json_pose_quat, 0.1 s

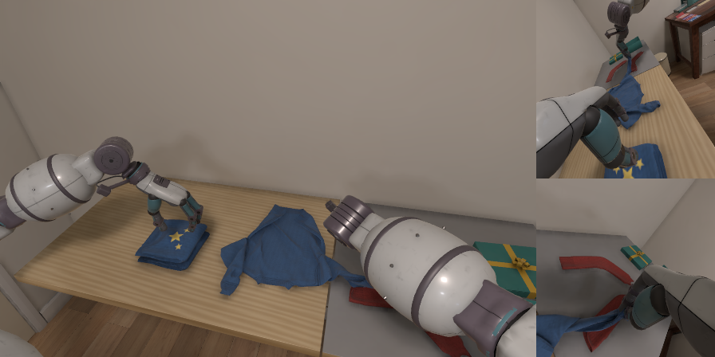R 793 -323 107, -1 0 -100, 59 -80 -1, 0, tips 15 61 148, 29 65 154, 4 68 155. L 704 228 164, 0 0 -100, -43 90 0, 60, tips 22 -18 153, 30 -98 154, 6 -98 155. Camera 226 -301 752, 75 37 -56, 42 -91 -4
{"right": {"position": [0.793, -0.323, 0.107], "rotation": [0.002, -0.950, -0.312, 0.003], "gripper": 0.000, "thumb": [0.015, 0.061, 0.148], "index": [0.029, 0.065, 0.154], "middle": [0.004, 0.068, 0.155]}, "left": {"position": [0.704, 0.228, 0.164], "rotation": [0.000, -0.220, 0.975, -0.001], "gripper": 0.060, "thumb": [0.022, -0.018, 0.153], "index": [0.030, -0.098, 0.154], "middle": [0.006, -0.098, 0.155]}}

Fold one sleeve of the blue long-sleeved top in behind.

{"right": {"position": [0.819, -0.330, 0.111], "rotation": [0.003, -0.935, -0.356, -0.002], "thumb": [0.025, 0.086, 0.136], "index": [0.029, 0.043, 0.143], "middle": [0.006, 0.054, 0.148]}, "left": {"thumb": [0.022, -0.017, 0.153], "index": [0.030, -0.099, 0.154]}}
